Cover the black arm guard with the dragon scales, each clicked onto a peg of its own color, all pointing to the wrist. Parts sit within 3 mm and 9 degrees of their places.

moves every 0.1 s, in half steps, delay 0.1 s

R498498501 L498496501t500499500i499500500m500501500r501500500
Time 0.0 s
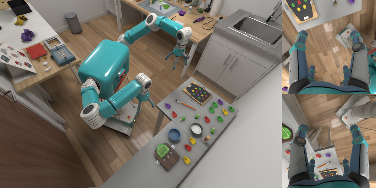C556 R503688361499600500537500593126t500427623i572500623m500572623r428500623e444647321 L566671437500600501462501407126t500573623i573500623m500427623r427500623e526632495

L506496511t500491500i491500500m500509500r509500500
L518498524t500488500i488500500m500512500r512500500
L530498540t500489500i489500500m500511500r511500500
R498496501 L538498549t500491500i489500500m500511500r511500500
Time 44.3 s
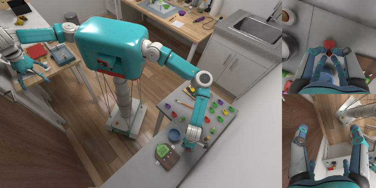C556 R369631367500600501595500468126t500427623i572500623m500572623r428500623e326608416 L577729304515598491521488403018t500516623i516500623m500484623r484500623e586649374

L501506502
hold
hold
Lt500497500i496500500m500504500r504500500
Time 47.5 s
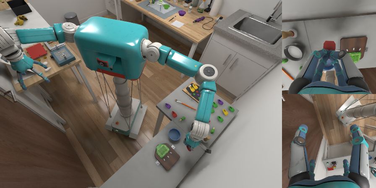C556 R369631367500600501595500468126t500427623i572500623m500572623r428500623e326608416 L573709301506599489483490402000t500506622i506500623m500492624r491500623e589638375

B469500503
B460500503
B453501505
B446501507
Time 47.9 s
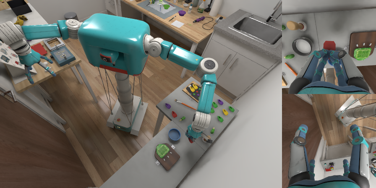C556 R374631379500600501595500469126t500427623i572500623m500572623r428500623e330608427 L579709315506599489485490402000t500506622i506500623m500492624r491500623e594637389

B440500509
B435500511
B432501511
B430501512
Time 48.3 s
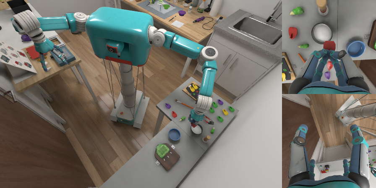C556 R383631401500600501596500471126t500427623i572500623m500572623r428500623e338608449 L589709341507599489487490401000t500506622i506500623m500492624r491500623e602637415

B429500514
L501498502 B430500514
B432501513
B435501513
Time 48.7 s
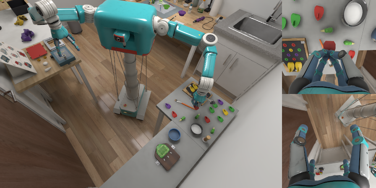C556 R393631428500600501596500473126t500427623i572500623m500572623r428500623e347608474 L601708373507599489489490401000t500506622i506500623m500492624r491500623e612637447

B441501514
B447501515
B453501515
B461501515
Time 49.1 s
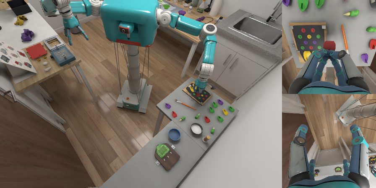C556 R401630452500600501597500474126t500427623i572500623m500572623r428500623e355608497 L609708399507599489490490401000t500506622i506500623m500492624r491500623e620638474

B470501515
B479501515
B488501513
hold
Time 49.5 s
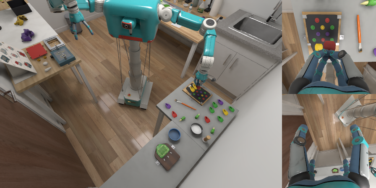C556 R406630464500600501597500476126t500427623i572500623m500572623r428500623e359608508 L615708414507599489492490401000t500506622i506500623m500492624r491500623e624638488

hold
hold
hold
hold
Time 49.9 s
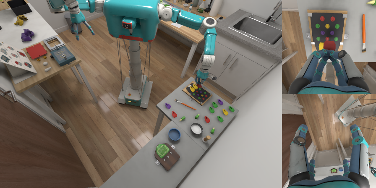C556 R407631463500600501597500477126t500427623i572500623m500572623r428500623e359608507 L617709417507599490493490401000t500506622i506500623m500492624r491500623e625638492

hold
hold
L503518503t500489493i482500488m500520487r519499488 B500500500
L504540507t500491494i484500490m500519488r517499490
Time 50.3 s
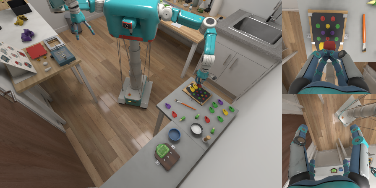C556 R407631463500600501597500477126t500427623i572500623m500572623r428500623e359608507 L617709417507599490493490401000t500506622i506500623m500492624r491500623e625638492

L505552509t500491495i485500491m500517490r516499491
L504552505t500492495i486500491r515499491
L501544502i487500492m500516491r514499492
L498532501t500492495m501515491r514499492
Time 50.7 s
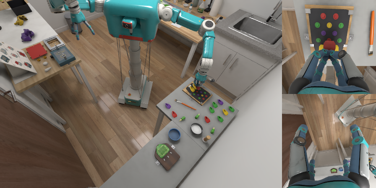C556 R407631463500600501597500477126t500427623i572500623m500572623r428500623e359608507 L618719418507599490493490401001t500506622i506500623m500492624r491500623e624643492

L501514502t500493496i488500493r514499492
L501504502r513499493
Lr513499493
Lr513499493
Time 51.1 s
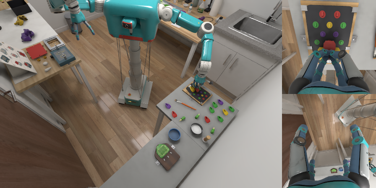C556 R407631463500600501597500477126t500427623i572500623m500572623r428500623e359608507 L618723418507599490493490401001t500506622i506500623m500492624r491500623e623646491

Lm501514492r513499493
L500504503499498496500r513499493
L500510503496496493500i489500493r513499493
L498512501r513499493
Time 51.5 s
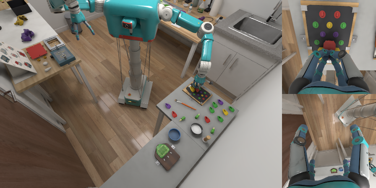C556 R407631463500600501597500477126t500427623i572500623m500572623r428500623e359608507 L618724418508599490494490401001t500506622i506500623m500492624r491500624e623646491

L501508502499498498500r513499493
L501504502r513499493
Lm501514492r513499493
Lm501514492r513499493
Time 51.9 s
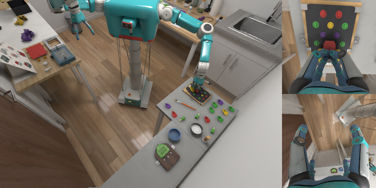C556 R407631463500600501597500477126t500427623i572500623m500572623r428500623e359608507 L618726418511599488495489401001t500506622i506500623m500492624r491500624e623647491

Lm501514492r513499493
Lt500495497i491500495m500511494r510499495
Lt500498499i497500498m500504498r503500498
L502498499t500501500i501500500m500499500r499500500
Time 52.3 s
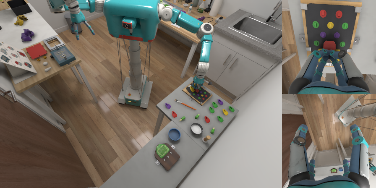C556 R407631463500600501597500477126t500427623i572500623m500572623r428500623e359608507 L618726418511599488495489401001t500506622i506500623m500492624r491500624e623647491

L503498497t500502500i502500500m500498500r498500500
L506498495t500503500i503500500m500497500r497500500
L510500490499502498500t500504499i504500499m500496499r496500499
L513504484497504497500t500506500i507500500m500493499r494500499
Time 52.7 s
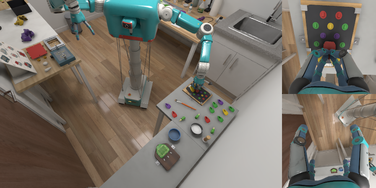C556 R407631463500600501597500477126t500427623i572500623m500572623r428500623e359608507 L618726417511599488495489401006t500509623i509500623m500489625r488500624e623648491

L518504480497506497500t500506500m500495499r496500499
L521506478499506496500r498500500
L516506484
L506508495499500498500
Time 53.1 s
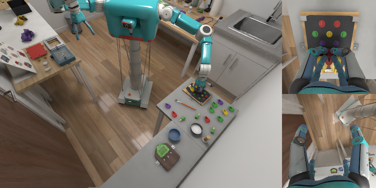C556 R407631463500600501597500477126t500427623i572500623m500572623r428500623e359608507 L622728413513598487491488401018t500515623i515500623m500484623r484500623e621650488

L502516499i501500500
L501526502
L500538503
L500546503
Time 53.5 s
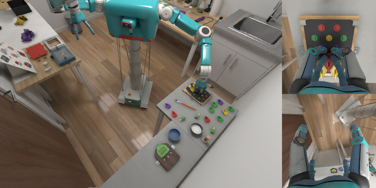C556 R407630464500600501597500477126t500427623i572500623m500572623r428500623e359608507 L623729412513598486491487401017t500516623i516500623m500485622r486500622e619652487

L499544506m500496503r496500503
Lm500492505r492500505
Lm500491506r490500506
Lm500489507r489500506
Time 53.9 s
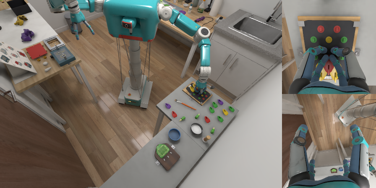C556 R407631464500600501597500477126t500427623i572500623m500572623r428500623e359608507 L623731411514598485491486401012t500516623i516500623m500490619r490500619e619653486

L496532508m500488508r488500507
L496512508m500486508r486500507
L492488506503502500500m500485508r485500507
L470462499501510502500m500483507r483500507
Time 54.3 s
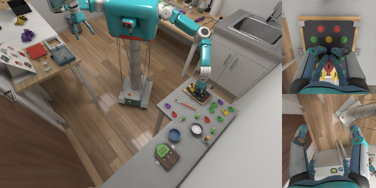C556 R407631464500600501597500477126t500427623i572500623m500572623r428500623e359608507 L623731411513598485491487401012t500516623i516500623m500490620r490500621e619653486

L443444487501520502500m500485505r486500505
L423448473500528500500m500495501r499500500
L411468464500532500500m500505497r507500497
L406486461500534500500m500509496r509500496
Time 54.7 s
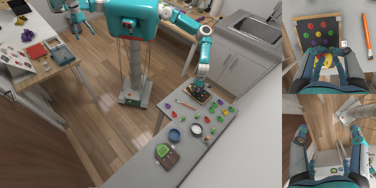C556 R407630464500600501597500477126t500427623i572500623m500572623r428500623e360608507 L613722408511598485478488403027t500516623i516500623m500475627r475500627e619649484

L404490462500536500500
L403490464501536502500
L405492464501534502500
L406494461498534501500
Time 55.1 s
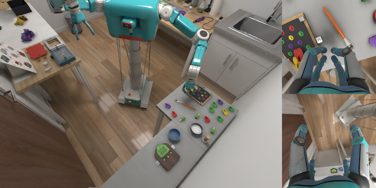C556 R407631463500600501597500477126t500427623i572500623m500572623r428500623e359608507 L592720400507598483454488412019t500516623i516500623m500483624r483500623e612652476

L406494461498534501500
L404492462500536500500
L407492465500534500500
L416494468500530500500
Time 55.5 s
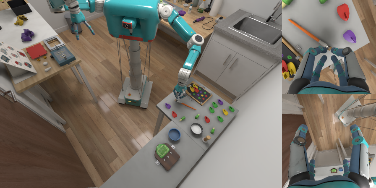C556 R407631463500600501597500477126t500427623i572500623m500572623r428500623e359608507 L571719392502598482433488427019t500516623i516500623m500483623r483500623e600655466

L434496474500524500500
L462496485498514501500
L487496497
hold
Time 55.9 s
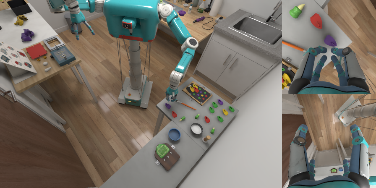C556 R407631463500600501597500477126t500427623i572500623m500572623r428500623e359608507 L557719386498598483421488439019t500516623i516500623m500483623r483500623e590656460

L503496503500500500500
hold
B506500506
B516500517
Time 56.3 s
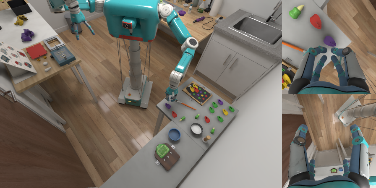C556 R407631463500600501597500477126t500427623i572500623m500572623r428500623e359608507 L557718386498598482421488440019t500516623i516500623m500483623r483500623e590656460

B527501529
L502504496 B537502540
R502500493 B546502549
B555504555
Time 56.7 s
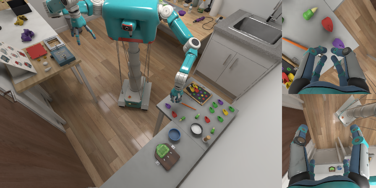C556 R412630447500600501599500485126t500427623i572500623m500572623r428500623e361608487 L568718382500598482426488433019t500516623i516500623m500483623r483500623e595656458

L502498499 B561506559
B565507562
R504498499 B567508560
B567510553
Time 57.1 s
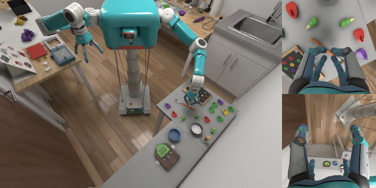C556 R430631408500600501600500507126t500427623i572500623m500572623r428500623e372608436 L596718378504598483442488419019t500516623i516500623m500483623r483500623e606656458

B565511546
B561513542
B554514535
B546515526
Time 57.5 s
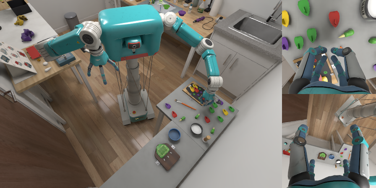C556 R456631371500600501596500527126t500427623i572500623m500572623r428500623e393608386 L624718376507598484460488409019t500516623i516500623m500483623r483500623e617656457

L498494504 B537516515
R494496508 L496494501 B526517504
B514518492
L497494505
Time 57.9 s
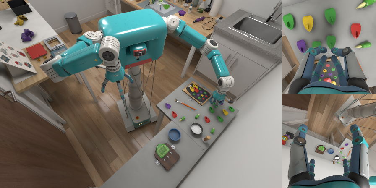C556 R474631351499600501592500539126t500427623i572500623m500572623r428500623e409608359 L640719376509598485471488405019t500516623i516500623m500483623r483500623e624656456

hold
hold
R503498500
hold
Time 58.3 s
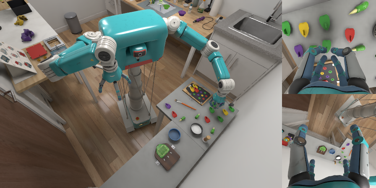C556 R470631351500600501593500536126t500427623i572500623m500572623r428500623e406608361 L637718371509598484468488406019t500516623i516500623m500483623r483500623e624656450

hold
hold
hold
hold
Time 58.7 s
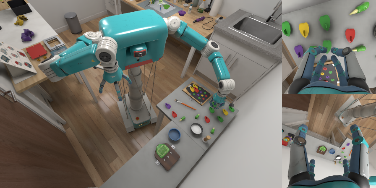C556 R470631351500600501593500536126t500427623i572500623m500572623r428500623e406608361 L638718370508598484468488406019t500516623i516500623m500483623r483500623e624656450

hold
L500520513 B500500500
L502542522
L506550516
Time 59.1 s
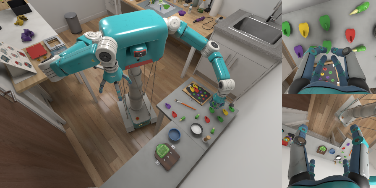C556 R470630350500600501593500536126t500427623i572500623m500572623r428500623e406608360 L638720371508598484468488406019t500516623i516500623m500483623r483500623e624657450

R501496504 L503542510498498501500
L502530509
L503524503
R502500499
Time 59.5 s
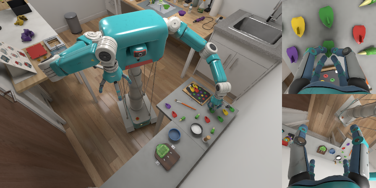C556 R470630351500600501594500535126t500427623i572500623m500572623r428500623e406608361 L638730373508598484469487406019t500516623i516500623m500483623r483500623e623661451

L500502500
hold
R497496505 L498496501
L499496498
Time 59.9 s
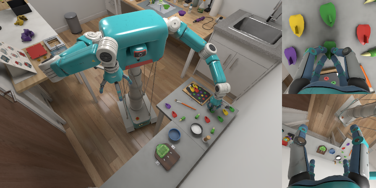C556 R471631351499600501593500536126t500427623i572500623m500572623r428500623e407608360 L639732374508598484469487406019t500516623i516500623m500483623r483500623e622661451

R497498500 L497498497
hold
L498496501
hold
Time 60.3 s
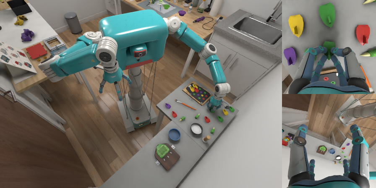C556 R471631351499600501593500536126t500427623i572500623m500572623r428500623e406608361 L639732373508598484469487406019t500516623i516500623m500483623r483500623e622662451

hold
L498496501t500496501i495500500m500505500r505500500
L498496504
Lt500496500i495500500m500505500r505500500
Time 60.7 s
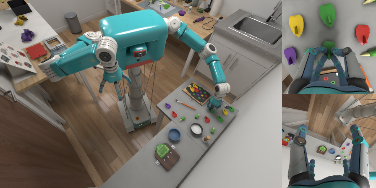C556 R470631351499600501593500536126t500427623i572500623m500572623r428500623e406608361 L639731373508598484469487406018t500515623i516500623m500484623r484500623e622661451

Lt500494500i495500500m500506500r506500500
Lt500494500i495500500m500506500r505500500
Lt500495500i495500500m500506500r506500500
Lt500494500i494500500m500501499r501500499
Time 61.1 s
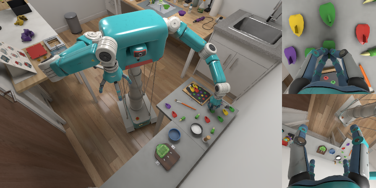C556 R470631351499600501593500536126t500427623i572500623m500572623r428500623e406608360 L639731373508598484469487406006t500509624i510500623m500489624r489500624e622661451

Lt500499499i494500499
Lt500496497i495500496m500509495r508500495
Lt500494496i493500495m500514493r513500494
Lm500513494
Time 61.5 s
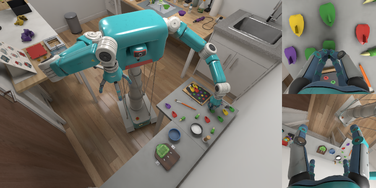C556 R470631351499600501593500536126t500427623i572500623m500572623r428500623e406608361 L639731373508598484469487406004t500507624i506500624m500489624r489500624e622661451

Li492500496m500511495r510500496
L498492501r510500495
L498472504
L496450514500498500500
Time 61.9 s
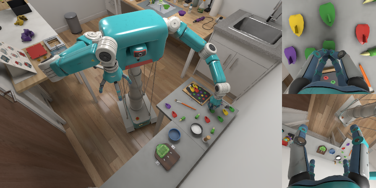C556 R470631351499600501593500536126t500427623i572500623m500572623r428500623e406608361 L639731373508598484469487406002t500506623i507500623m500491624r491500624e622661451

L489440543501494502500
L480444573500488503500i492500495
L474460594500488503500t500494496m500511494r511500494
L472478604501488502500t500493495i490500494m500513493r512500493
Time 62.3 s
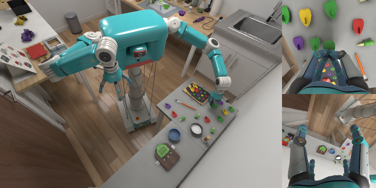C556 R470631351499600501593500536126t500427623i572500623m500572623r428500623e406608361 L637720381508598484474487404002t500506623i507500623m500491624r491500624e629656461

L470488605501488502500t500492496m500514493r513500493
L470492605500488503500t500492495i489500493m500514492
L472494604500488503500
L473500603500488503500
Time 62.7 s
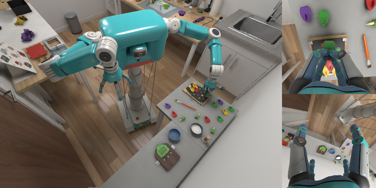C556 R470631351499600501593500536126t500427623i572500623m500572623r428500623e406608360 L631717404509598485483487402002t500506623i506500623m500491624r491500624e634649482

L476508587500488503500
L481518568501490502500t500492496
L489526540
L495528519501498502500
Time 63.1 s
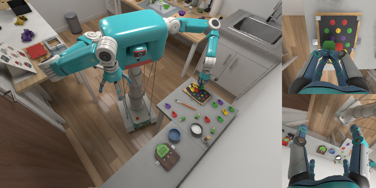C556 R470631351499600501593500536126t500427623i572500623m500572623r428500623e406608360 L626719422509599486491486401001t500506623i506500622m500491624r491500624e634641497

L497518505
L498506501
hold
hold
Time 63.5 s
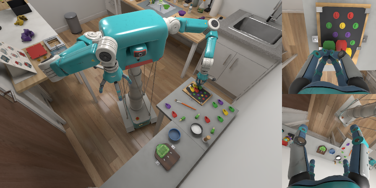C556 R471631351499600501593500536126t500427623i572500623m500572623r428500623e406608360 L625724425508599486492487401001t500506623i506500622m500491624r491500624e634643498

L501504502
L500512500
L498512501499500498500
L498508501
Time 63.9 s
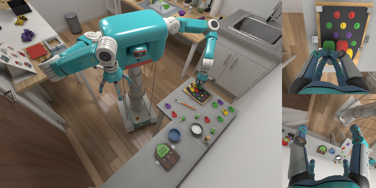C556 R470631351499600501593500536126t500427623i572500623m500572623r428500623e406608361 L625726425508599486492487401001t500506623i506500622m500491624r491500624e634644497

hold
hold
hold
L501498502t500496498i495500497m500507497r507500497
